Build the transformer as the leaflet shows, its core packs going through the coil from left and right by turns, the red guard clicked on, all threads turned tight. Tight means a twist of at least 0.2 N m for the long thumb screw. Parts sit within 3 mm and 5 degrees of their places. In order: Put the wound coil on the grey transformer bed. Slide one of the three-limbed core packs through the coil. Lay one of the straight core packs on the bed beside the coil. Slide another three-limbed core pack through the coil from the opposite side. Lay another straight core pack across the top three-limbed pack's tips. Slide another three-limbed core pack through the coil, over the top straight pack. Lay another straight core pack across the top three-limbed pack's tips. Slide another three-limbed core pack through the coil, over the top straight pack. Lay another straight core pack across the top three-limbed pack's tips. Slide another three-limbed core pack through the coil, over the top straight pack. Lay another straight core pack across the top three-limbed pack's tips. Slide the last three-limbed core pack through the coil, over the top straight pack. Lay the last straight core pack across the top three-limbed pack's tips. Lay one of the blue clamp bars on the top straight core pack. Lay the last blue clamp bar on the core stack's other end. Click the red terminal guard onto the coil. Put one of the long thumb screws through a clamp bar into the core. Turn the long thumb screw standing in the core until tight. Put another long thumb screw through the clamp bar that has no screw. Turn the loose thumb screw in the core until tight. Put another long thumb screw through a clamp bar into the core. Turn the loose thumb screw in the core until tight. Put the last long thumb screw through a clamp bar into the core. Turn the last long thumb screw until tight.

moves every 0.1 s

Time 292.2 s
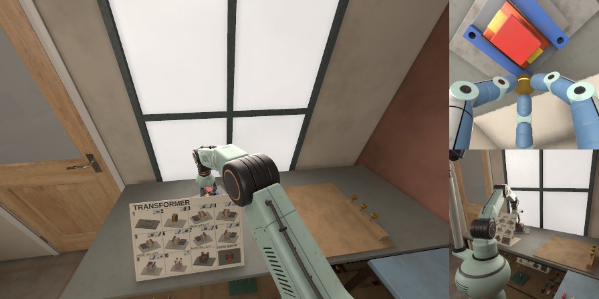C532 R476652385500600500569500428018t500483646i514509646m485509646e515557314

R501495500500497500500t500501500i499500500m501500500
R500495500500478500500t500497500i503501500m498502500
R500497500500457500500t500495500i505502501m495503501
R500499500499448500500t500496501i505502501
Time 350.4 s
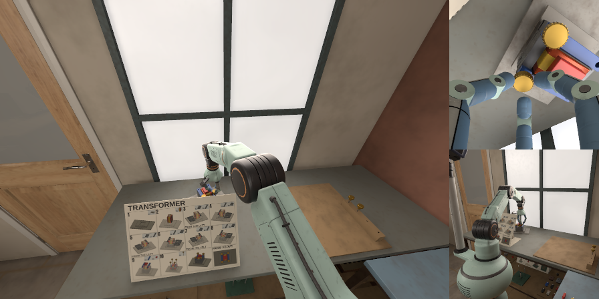C532 R485650392500600500438500578027t500479647i519511646m481511646e520559318

R500500500499446500500
R500500500500447500500
R500500500500446500500
R500500500500446500500
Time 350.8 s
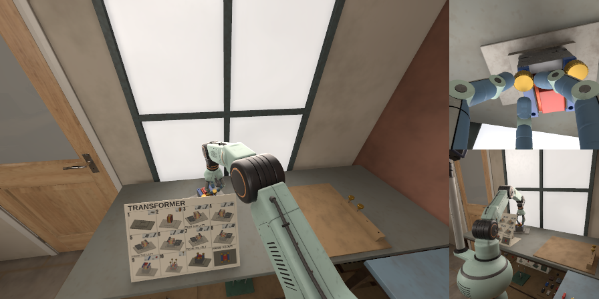C532 R485650392500600500400500508027t500479646i519511646m481511646e520559318

R500500500499447500500
R500500500499446500500
R500500500500446501500t500504499i495497498m504497498
R500500500500446501500t500502500i498499500m502499500
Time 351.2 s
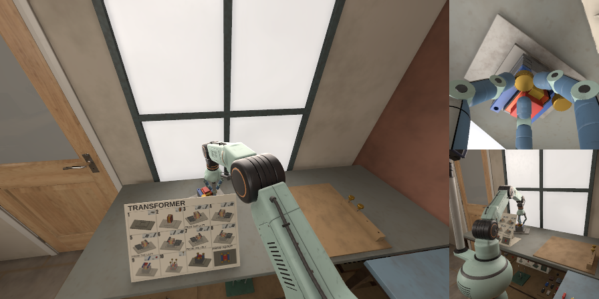C532 R485650392500600500426500432023t500481646i517509646m483510646e520559318

R500500500500446500500t500504498i495497498m505497498
R500500500500446500500t500500501i500500501m500500501
R500500500500446500500t500503499i496498499m504498499
R500501500500451500500t500498501i502501501m498501501
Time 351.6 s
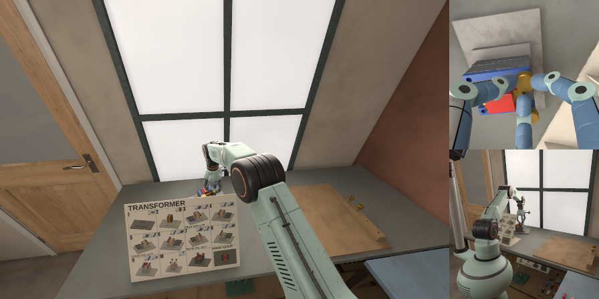C532 R485650392500600500499500400017t500483646i514508646m486508645e520559318

R500504500500470500500
R500507500500489500500t500500501i501501501m499501501
R500506500t500503499i496498499m504498499
R500504500500504500500t500506498i493496497m507496497
